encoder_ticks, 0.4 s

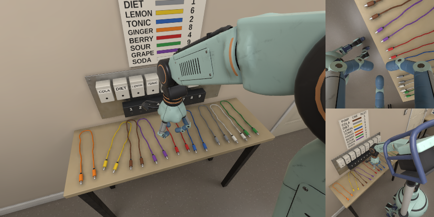R joints -9 3 112 -1 57 63, 384 59 1056, -1 0 -100, 59 -81 -1, 29, tips 0 -22 133, 19 11 133, -19 11 133. Torso joints 262. Base. Camera 52 187 1515, 69 -20 -69, -28 -96 0
1950,2081,3323,2036,2701,2768,29,0,-22,133,19,11,133,-19,11,133,262,0,0,2048

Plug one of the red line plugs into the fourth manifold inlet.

2001,2144,3356,2040,2602,2967,29,0,-22,133,19,11,133,-19,11,133,262,0,0,2048
